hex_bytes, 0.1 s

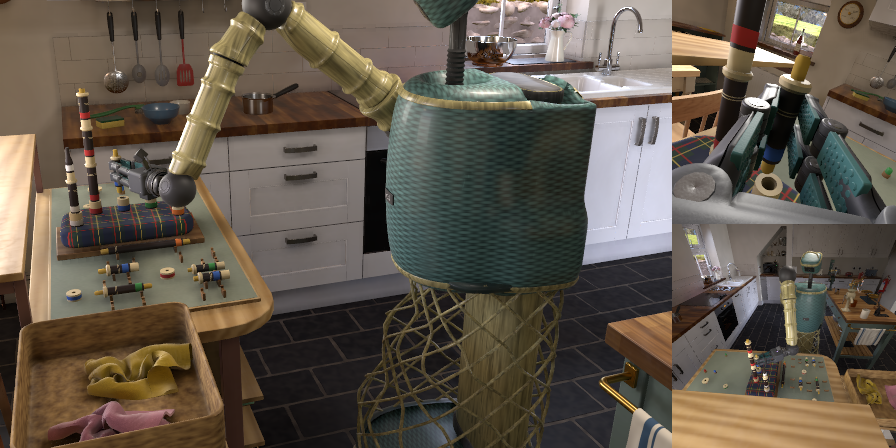R -547 552 1775, -77 0 64, 64 -1 77, 19. Base. Camera 741, 0 36 93, 100 -1 0

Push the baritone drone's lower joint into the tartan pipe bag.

7D381880080080280EFF7800800800
